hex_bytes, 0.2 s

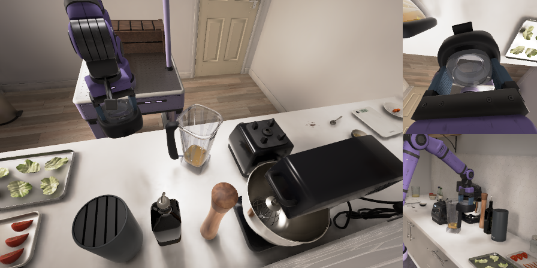R -210 369 400, 0 100 0, -84 0 -55, 78. Camera 1580, 7 75 65, 100 -9 0

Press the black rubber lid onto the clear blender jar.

8B36C562B8028006E846D
